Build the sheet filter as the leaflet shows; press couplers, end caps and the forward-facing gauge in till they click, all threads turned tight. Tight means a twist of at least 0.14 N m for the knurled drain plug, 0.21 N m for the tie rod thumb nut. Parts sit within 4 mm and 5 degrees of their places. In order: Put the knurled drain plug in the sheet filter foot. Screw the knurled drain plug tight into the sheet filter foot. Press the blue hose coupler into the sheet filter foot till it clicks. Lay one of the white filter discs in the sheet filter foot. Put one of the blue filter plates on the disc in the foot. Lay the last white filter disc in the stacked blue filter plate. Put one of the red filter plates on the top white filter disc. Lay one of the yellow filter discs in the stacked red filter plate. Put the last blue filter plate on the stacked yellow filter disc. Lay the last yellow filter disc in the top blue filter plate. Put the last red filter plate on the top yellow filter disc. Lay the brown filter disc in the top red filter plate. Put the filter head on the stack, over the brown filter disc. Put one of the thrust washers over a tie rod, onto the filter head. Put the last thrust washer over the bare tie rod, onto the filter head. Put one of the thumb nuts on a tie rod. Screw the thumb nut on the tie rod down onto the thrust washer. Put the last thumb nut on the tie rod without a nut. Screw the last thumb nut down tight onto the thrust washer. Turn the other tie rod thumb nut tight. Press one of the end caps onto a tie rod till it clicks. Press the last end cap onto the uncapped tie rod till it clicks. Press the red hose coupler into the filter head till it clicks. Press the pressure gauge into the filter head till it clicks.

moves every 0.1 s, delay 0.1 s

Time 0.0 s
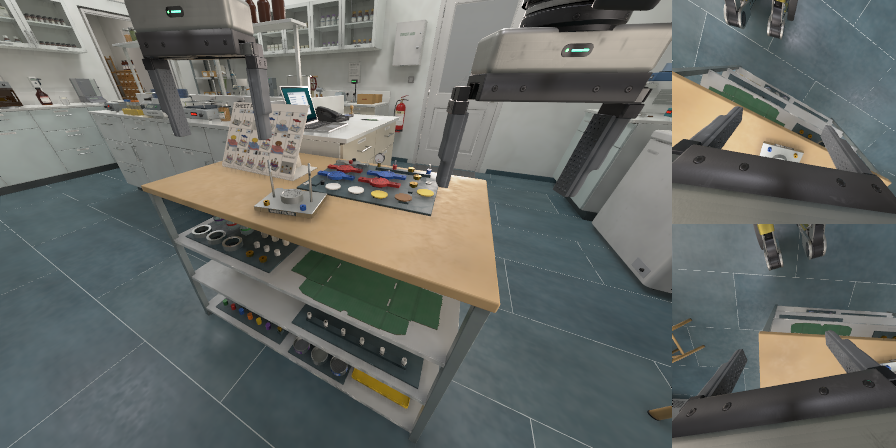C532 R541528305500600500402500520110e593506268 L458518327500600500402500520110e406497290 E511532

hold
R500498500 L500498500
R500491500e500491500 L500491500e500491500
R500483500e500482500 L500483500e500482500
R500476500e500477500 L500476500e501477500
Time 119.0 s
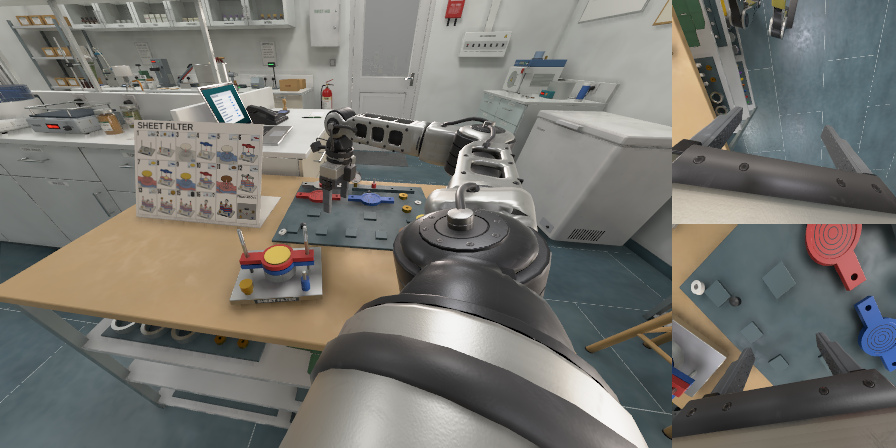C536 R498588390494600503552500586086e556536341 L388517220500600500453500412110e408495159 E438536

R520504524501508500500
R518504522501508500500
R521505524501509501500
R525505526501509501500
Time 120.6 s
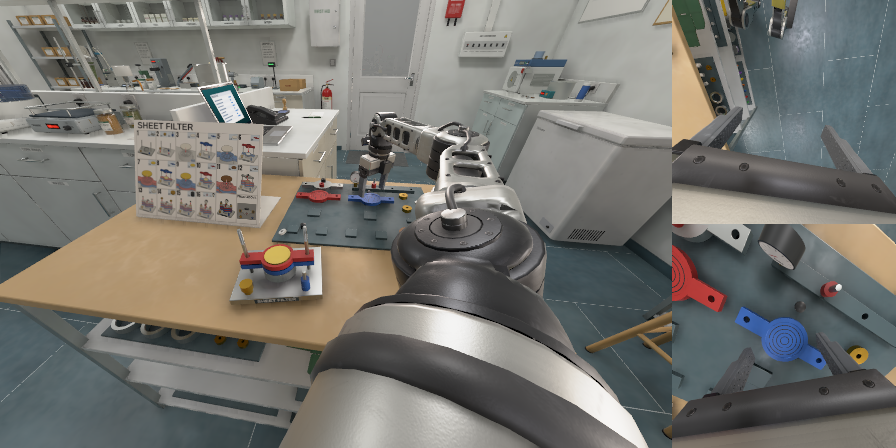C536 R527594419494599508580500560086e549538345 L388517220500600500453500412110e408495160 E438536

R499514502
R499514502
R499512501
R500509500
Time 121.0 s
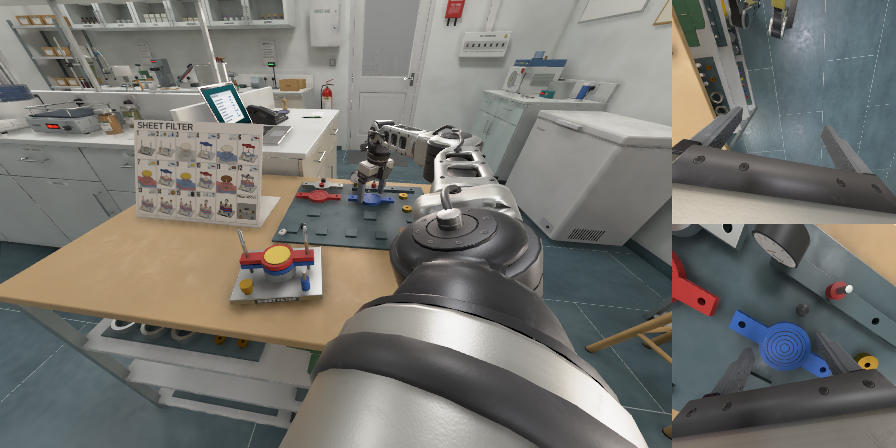C536 R527600419494600508580500560086e547539345 L388517220500600500453500412110e408495159 E438536

R500505500
hold
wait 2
R500500500500500500460
R500500500500500500460
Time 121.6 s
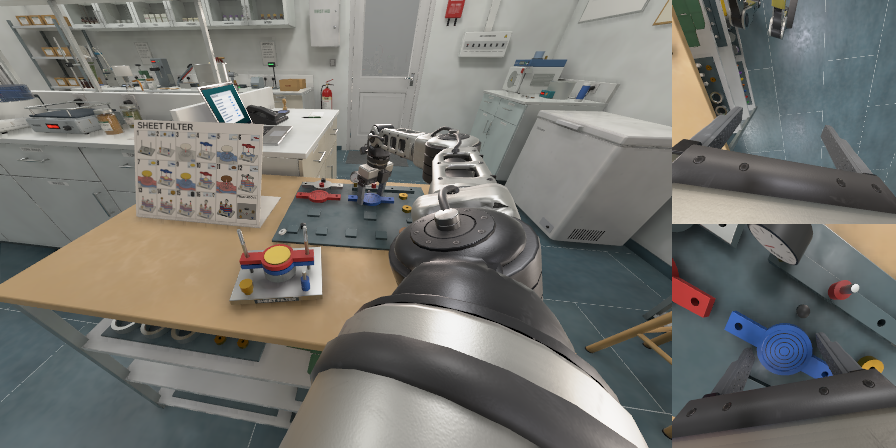C536 R527602419494599508580500560086e547540345 L388517220500600500453500412110e408495160 E438536

R500500500500500500460
R500500500500500500490
R499497498500500500490
R496491494500499500490
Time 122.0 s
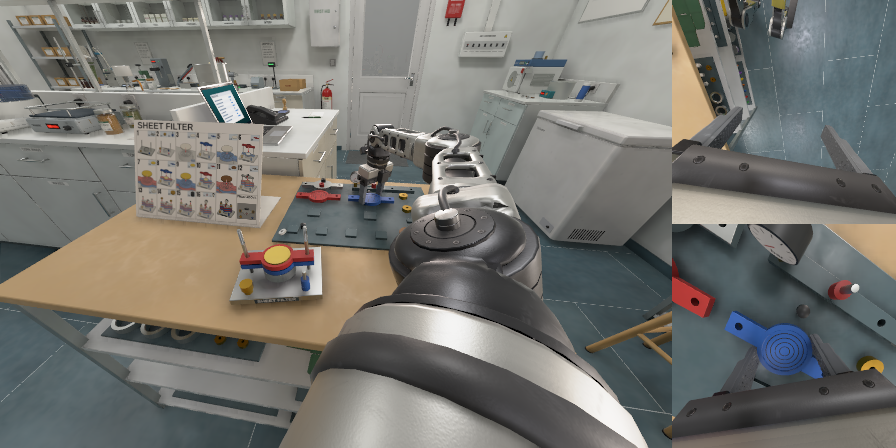C536 R527602419494599508580500560070e547540345 L388517220500600500453500412110e408495160 E438536

R489485485
R480482473500498500500
R473480465500497500500
R470480461
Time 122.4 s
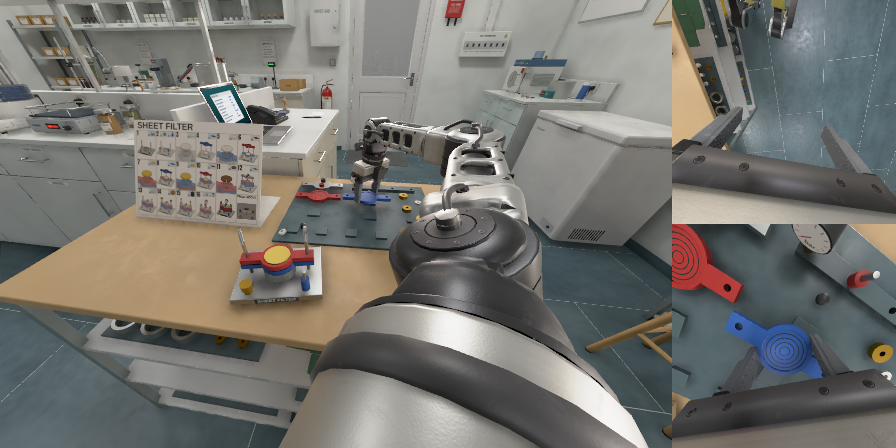C536 R519595409494599509578499563070e556535341 L388517220500600500453500412110e408495160 E438536

R470481461499498501500
R470482460499497501500
R469482460499497501500
R469483460499497500500
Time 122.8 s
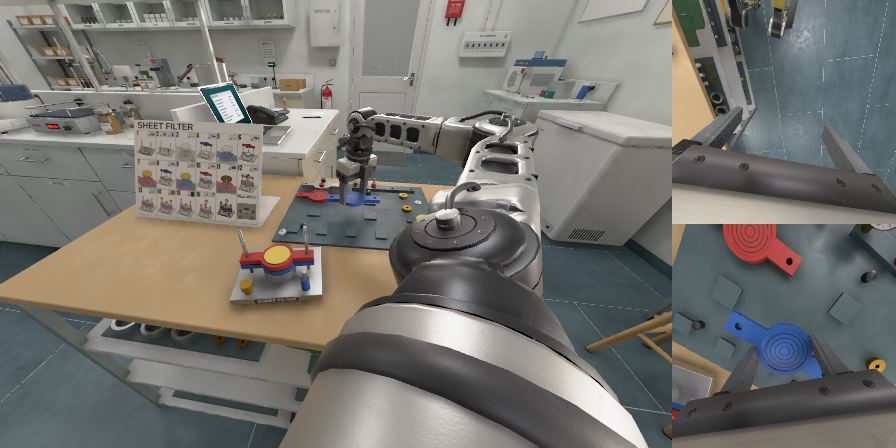C536 R507588394493599508576500565070e561532338 L388517220500600500453500412110e408495160 E438536

R472484464
R476487470500498500500
R480489475
R483491479
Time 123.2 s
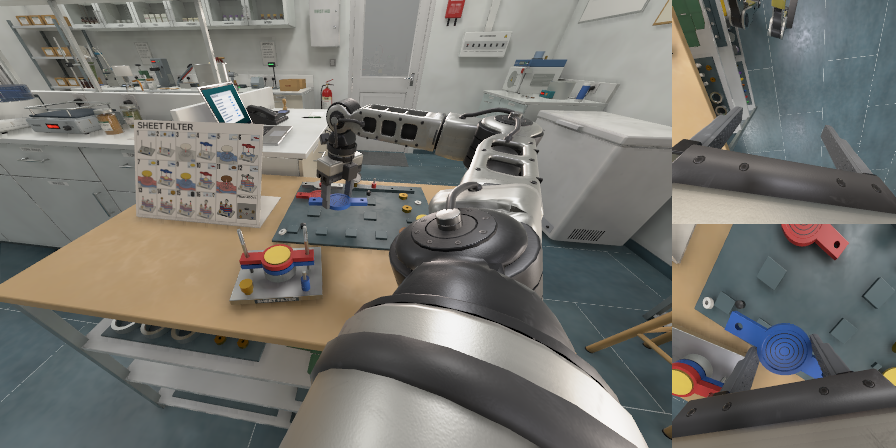C536 R496582380493599508574499568070e561532338 L388517220500600500453500412110e408495160 E438536

R482490477499498500500
R476487470
R471485463500497500500
R470484460500497500500
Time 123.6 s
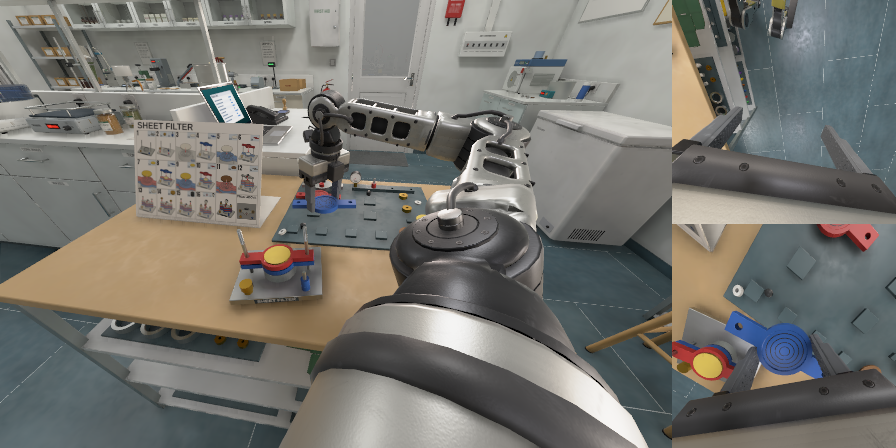C536 R485576366493599508572500570070e557534341 L388517220500600500453500412110e408495160 E438536

R470485460499497500500
R469485460499498500500
R469487460499498500500e466509515
R469489461500497500500e463506512 Le501499499
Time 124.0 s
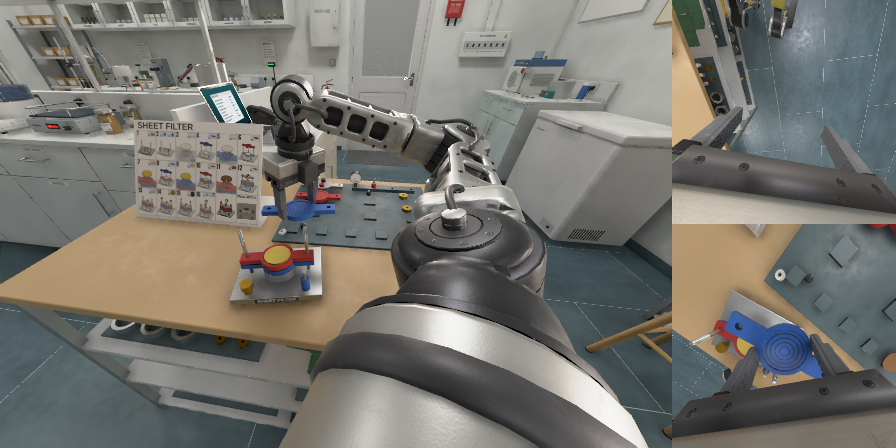C536 R473570351493599507569500572070e548537345 L388517220500600500453500412110e408495159 E438536

R474494467
R482499476500498500500
R490503487
R497502495
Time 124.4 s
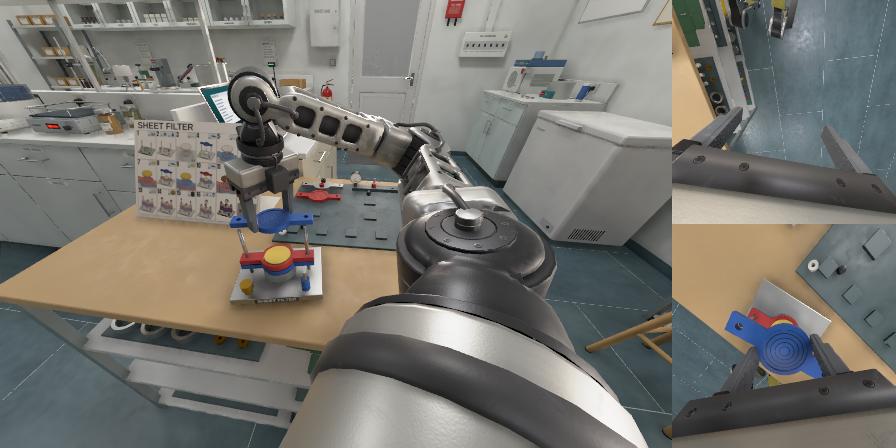C536 R464568339493599507567500574070e534539349 L388517220500600500453500412110e409495159 E438536

hold
hold
hold
R500504501
R500508501
